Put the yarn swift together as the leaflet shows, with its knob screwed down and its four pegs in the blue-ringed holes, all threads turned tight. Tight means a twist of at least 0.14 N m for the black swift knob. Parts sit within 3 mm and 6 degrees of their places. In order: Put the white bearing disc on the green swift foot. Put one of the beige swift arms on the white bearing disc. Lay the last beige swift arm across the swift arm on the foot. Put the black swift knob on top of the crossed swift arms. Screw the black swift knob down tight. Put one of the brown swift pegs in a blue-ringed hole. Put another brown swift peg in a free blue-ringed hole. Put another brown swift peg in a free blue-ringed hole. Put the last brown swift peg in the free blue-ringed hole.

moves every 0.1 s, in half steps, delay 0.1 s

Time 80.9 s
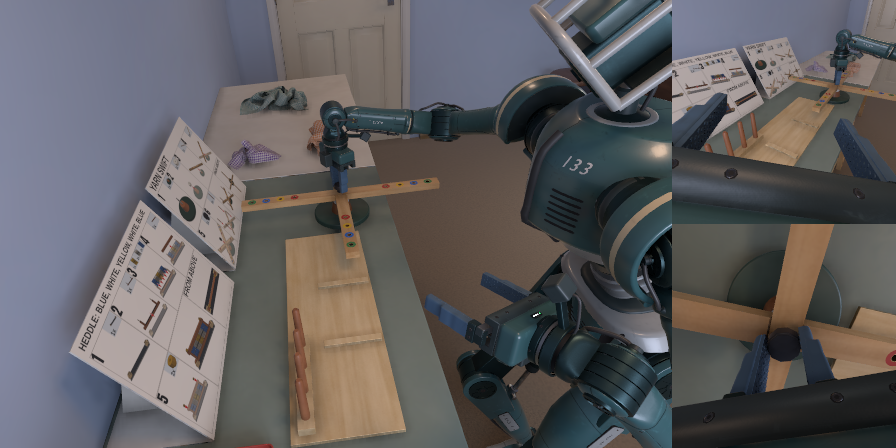C535 R484678545501600500545500411030e556639551 L528622375439507579578524558110e608677335

hold
hold
R500500500500500500514
R500500500500500500510
hold
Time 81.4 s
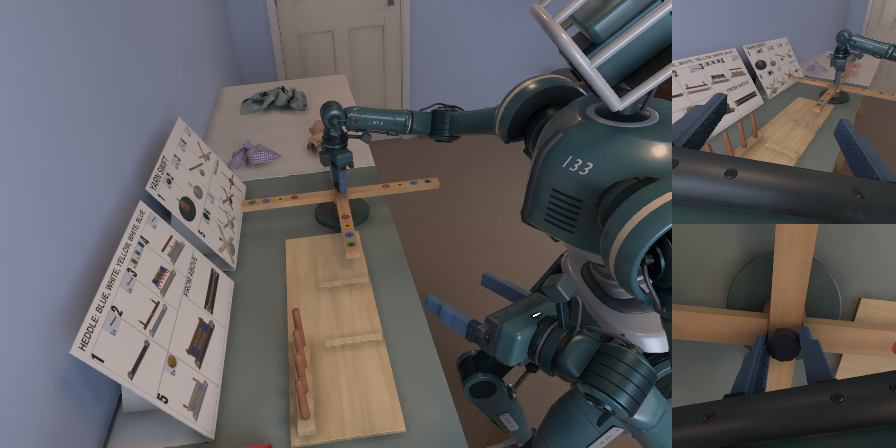C535 R484678545501600500540500409034e556639551 L528622375439507579578524558110e608677335

hold
R500500500500476500500
R500500500500432500500
R500500500500398500500
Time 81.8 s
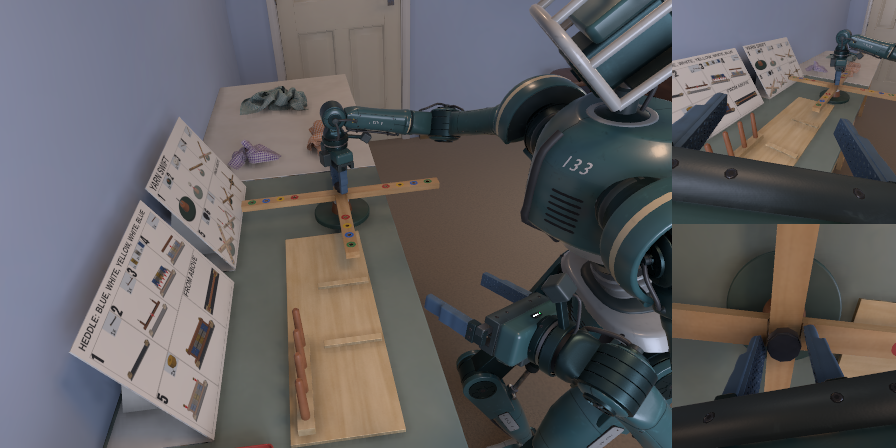C535 R484678545501600500546500411040e556639551 L528622375439507579578524558110e608677335

R500500500500388500500
R500500500500386500500
R500500500500386500500
R500500500498384500500
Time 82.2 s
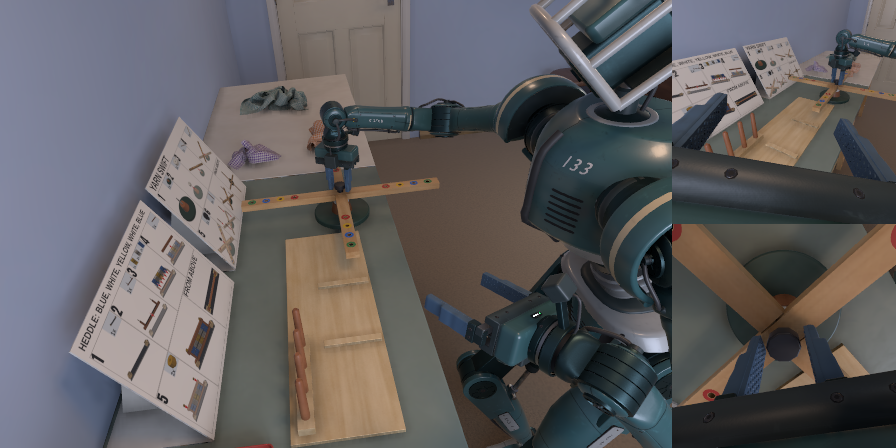C535 R484678545501600501594499467041e557636553 L528622375439507579578524558110e608677335

R500500500498386498500
R500500500500386498500
R500500500500386500500
R500500500500386500500
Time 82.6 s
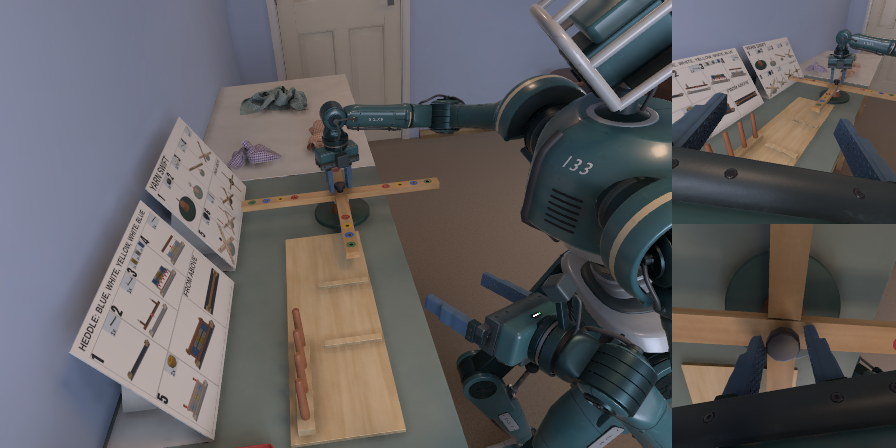C535 R484678545501600500593499538041e557634554 L528622375439507579578524558110e608677335

R500500500500386500500
R500500498498384500500
R500500500498386500500
R500500500500386500500
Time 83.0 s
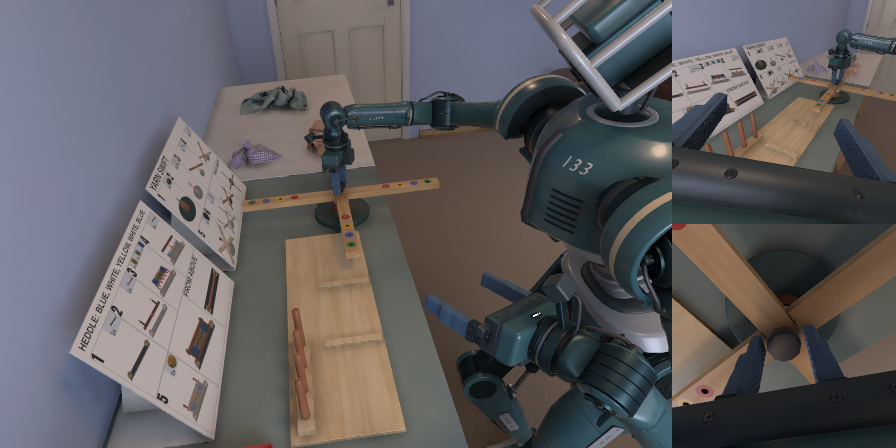C535 R484678545501600501526499597041e557632554 L528622375439507579578524558110e608677335

R500500500500386498500
R500498500500386498500
R500500500500386500500
R500500500498384500500
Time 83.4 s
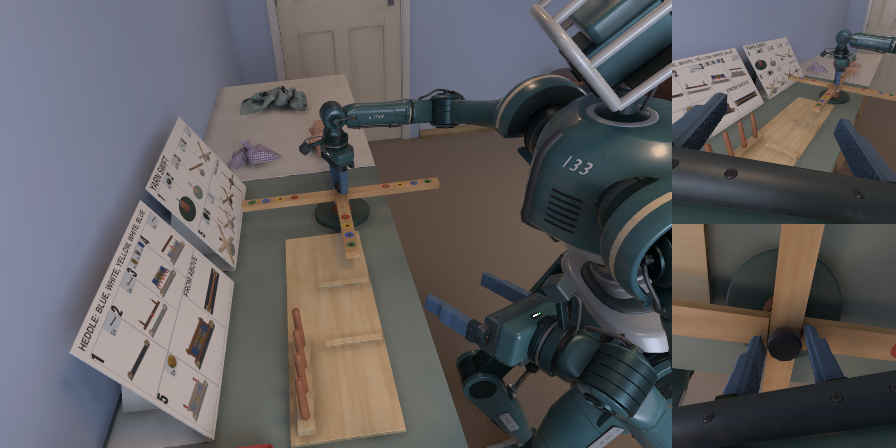C535 R484678545501600501447500585041e557630555 L528622375439507579578524558110e608677335

R500500500498384498500
R500500500500386498500
R500500500500386500500
R500500500498386500500
